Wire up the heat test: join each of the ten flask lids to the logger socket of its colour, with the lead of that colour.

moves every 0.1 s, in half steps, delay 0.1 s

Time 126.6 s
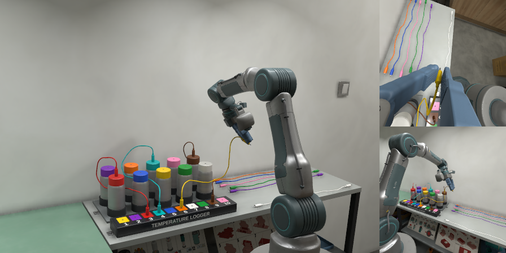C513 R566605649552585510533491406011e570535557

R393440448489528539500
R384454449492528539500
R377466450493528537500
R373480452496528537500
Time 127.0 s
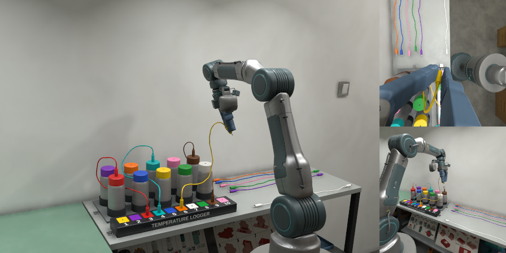C513 R544592639528596496517491402011e568535557

R372494456498528538500
R371510461499528540500
R371522463502528540500
R373540468505528539500
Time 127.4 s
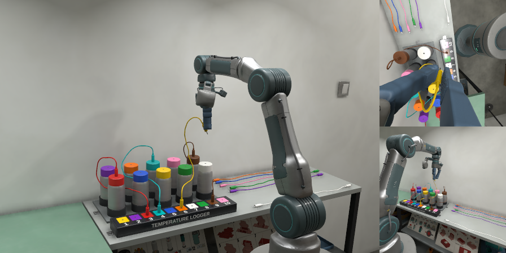C513 R518591631502600492500492400011e565535555

R377552474506526538500
R386570480507524536500
R398582488507524534500
R420588490507520528500
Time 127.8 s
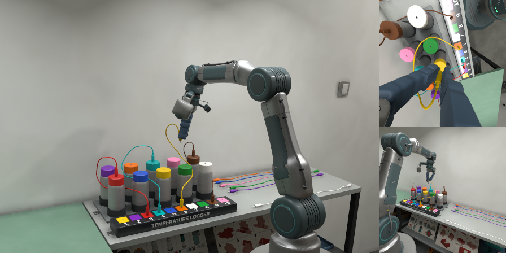C513 R493602626476597498484494402011e564534550

R443586494507514520500
R467572497505508513500
R486554498
R496530499500502503500
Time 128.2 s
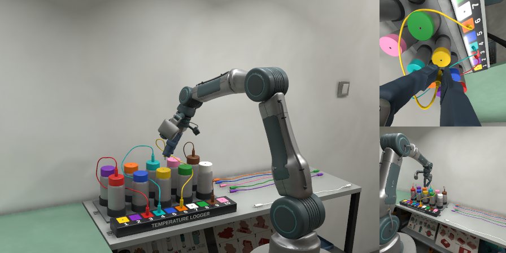C513 R480619625463593505474495404011e561534550

hold
R501500499
hold
hold
hold
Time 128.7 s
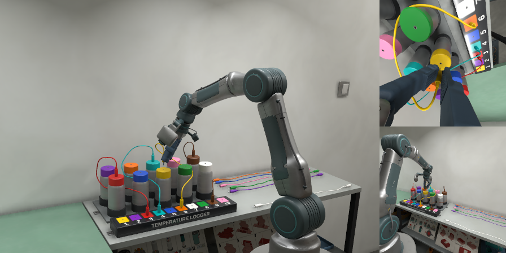C513 R479623625461592505473494404011e561535551

R501508499504500498500
R500518497
R500520497504500498500
R501514499
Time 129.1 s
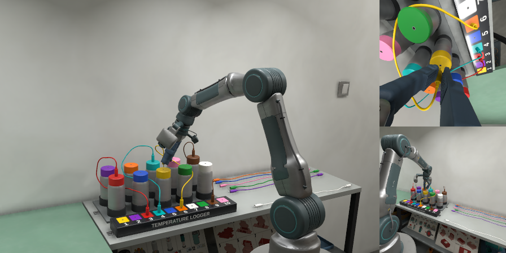C513 R479626625462592507473496404011e560535551

R501510499
R501510499
R501510499
R501510499
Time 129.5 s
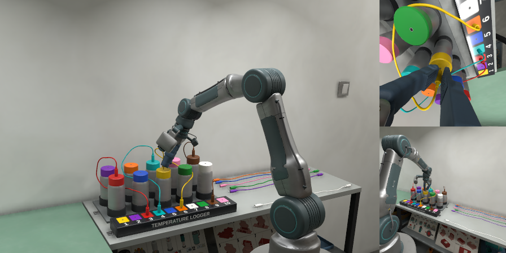C513 R479628625463592508473497404011e560535551

hold
hold
hold
hold
R503508497498500490500
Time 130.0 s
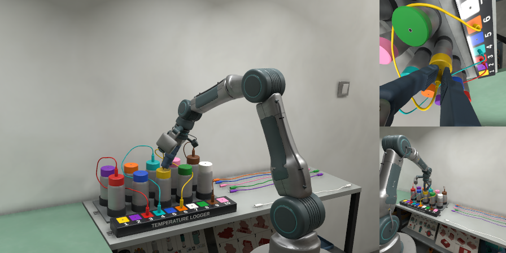C513 R479629625462592508473497404011e560535551

R507512498495500482500
R507516498495500485500
R507520498497500492500
R507526498
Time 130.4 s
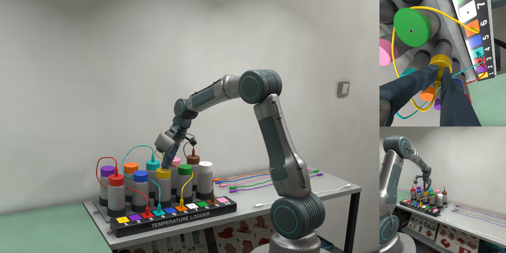C513 R479630625469595506473497404011e557536553

R506530497
R504524498
hold
hold
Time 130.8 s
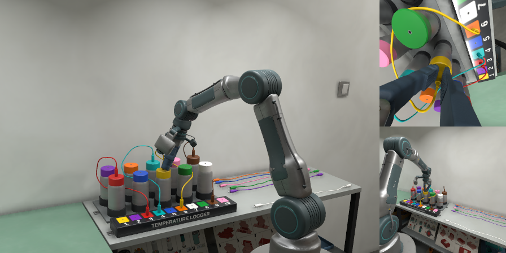C513 R480631625469595507473498404011e557537553

R504512498
R504504498
R504498498
R504494498
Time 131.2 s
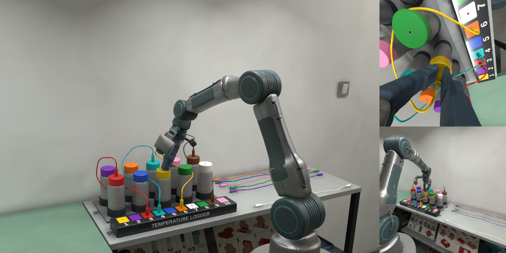C513 R480631625470595506473498404011e557537553

hold
hold
R503494500500500500511
hold
hold
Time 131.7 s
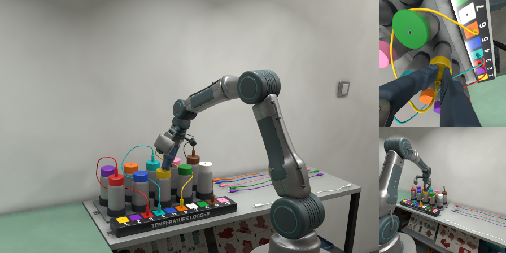C513 R480631625471596505473497404011e557537553

hold
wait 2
R501496499
R501498496
R510488492
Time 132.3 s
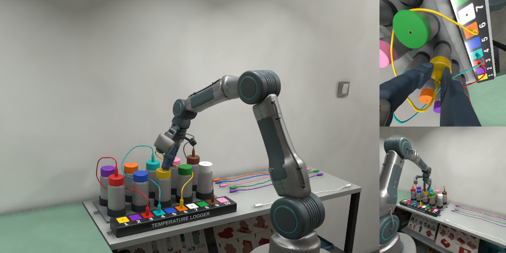C513 R480631625471596505473497404022e557537553

R521470489500502500500
R529440486500506497500
R528416485500512494500
R522408476498520493500
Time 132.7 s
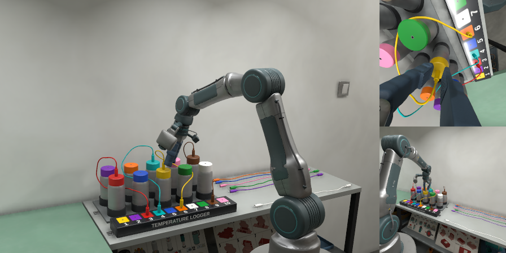C513 R483625623472596506471497404022e560534550

R520416464498530493500
R526448448500536494503
R538486432500540497500
R546530426503540500500
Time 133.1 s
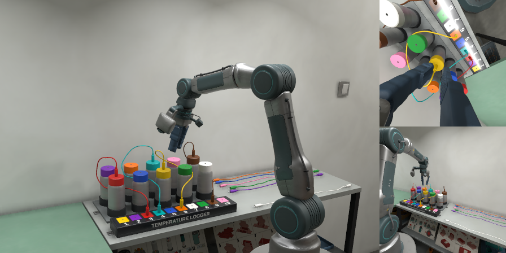C513 R488609616477597510453498412024e566530541

R545564427503540503500
R538590435503538503500
R530604446503536503500
R522608455504534501500
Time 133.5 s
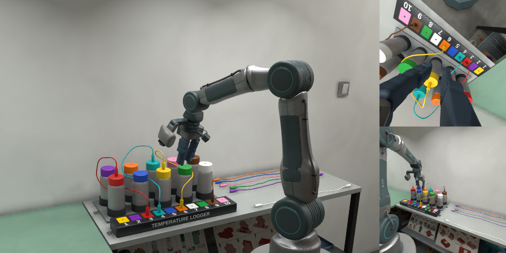C513 R496621602480596518430499429025e575527529

R518610462504532501500
R512606475503526503500
R505596488503522503500
R499576501501516501500
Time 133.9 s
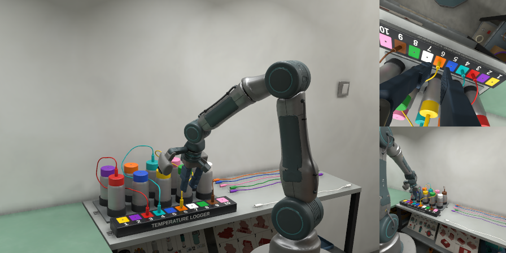C513 R500644594484595525416500446025e572528530

R493554510
R496532513500504500500
R499512507
R501500501501500501500
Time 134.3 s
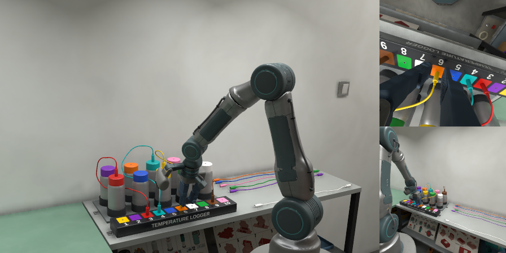C513 R499657596486595527412500453025e563530536

hold
hold
R496502510500500500496
R492508520
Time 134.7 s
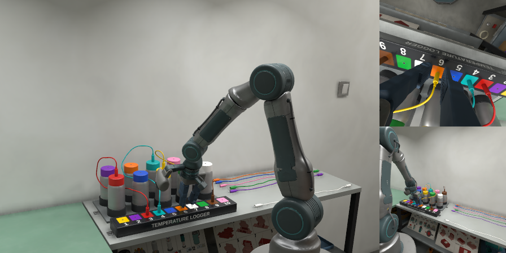C513 R499657596485595527412500453025e563530536

R491514524
R491512522
R495506517
R499502513
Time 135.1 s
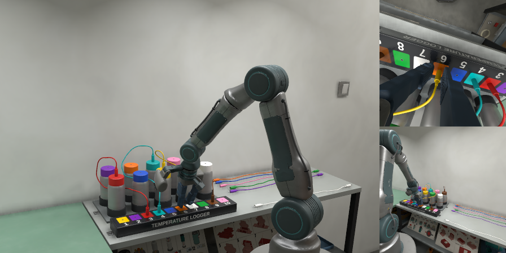C513 R497660600485595527412500453021e559532540

R502500507
hold
hold
R504498501500500500479
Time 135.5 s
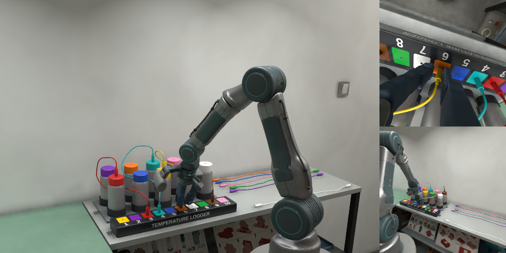C513 R496660602485595527412500453021e558533541

hold
hold
hold
hold
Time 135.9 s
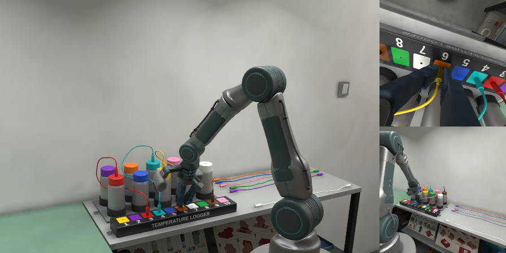C513 R496660602485595527412499453011e559533542

hold
R504492501
R504486501
R504476501
R504464501
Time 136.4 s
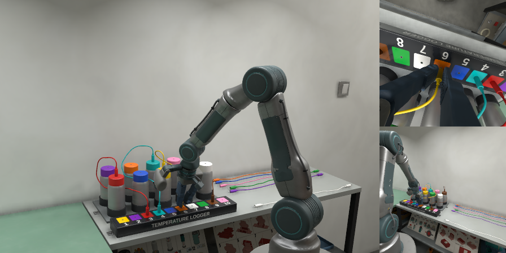C513 R496659602485595527412499453011e559532541

R503452500
R498440496
R492418488501500501500
R483400480
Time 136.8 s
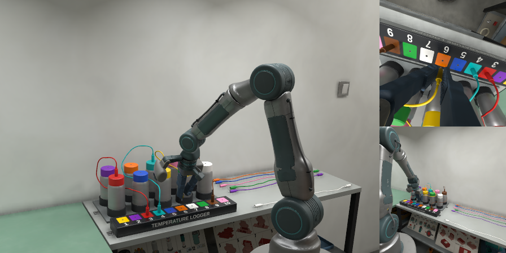C513 R496649602485595527412500453011e564530537

R464398465503500503500
R443408453503498503500
R420432443
R404454439
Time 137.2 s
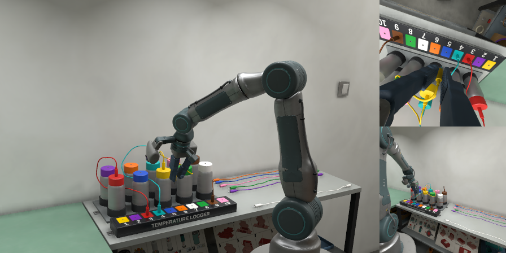C513 R487629594484594530412500452011e570528530

R392480437
R390496440
R391516444
R394534450
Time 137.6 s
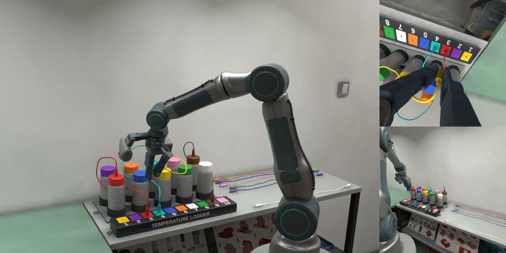C513 R465626582484594529412500452011e560530530

R405560459
R421582471
R450592484500500503500
R471588493
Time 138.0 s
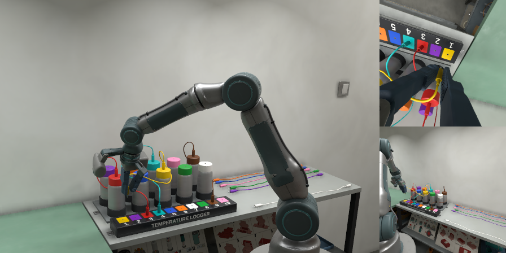C513 R446640574484594529412500452011e541538532

R491570498
R500552500
R503526500
R503508500
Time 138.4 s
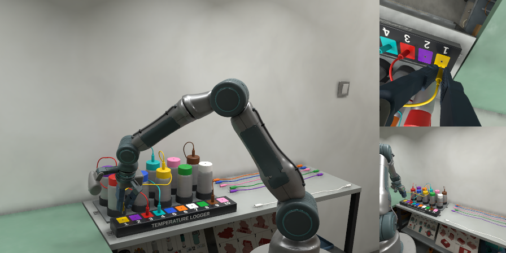C513 R443654573484594529412499452011e533543533

hold
hold
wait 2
R503498503
R504498504
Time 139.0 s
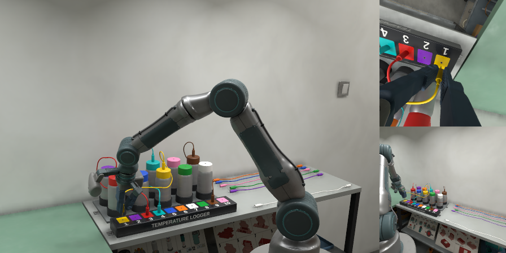C513 R443654573483594529412499452011e532543533

hold
R503496500
hold
R503498500
R501508499
R503516497
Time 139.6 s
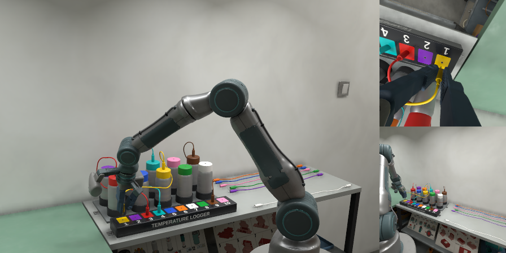C513 R443654574483594529412499452011e532543534

R501518499
R503512500
R503508500
R503508500
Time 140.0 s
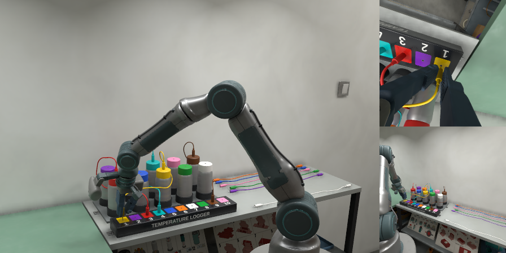C513 R443658574483594529412499452011e530544534

R503510500
R503508500
R503506500
hold
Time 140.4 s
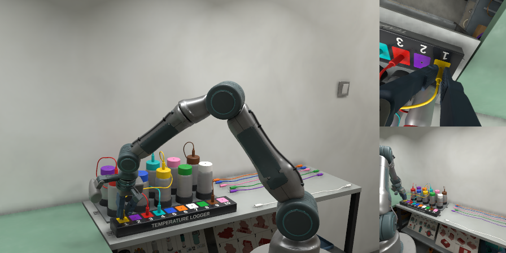C513 R443660573483594529412499452011e529545534

hold
hold
R503504500
R503510500
R504516498
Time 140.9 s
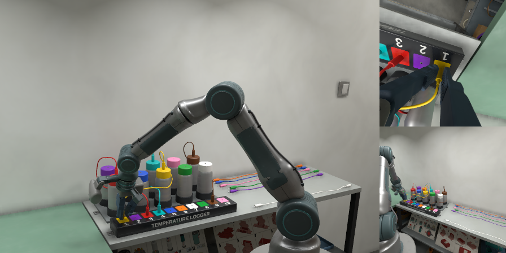C513 R443660573483594529412499452011e529545534

R504518498
R503520497
R504520498
R504522498
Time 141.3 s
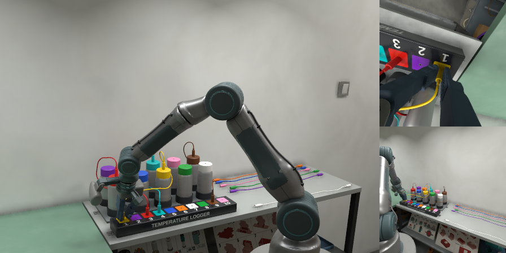C513 R443662573483594530412499452011e528546534

hold
hold
R504512498
R504502498
R504498498
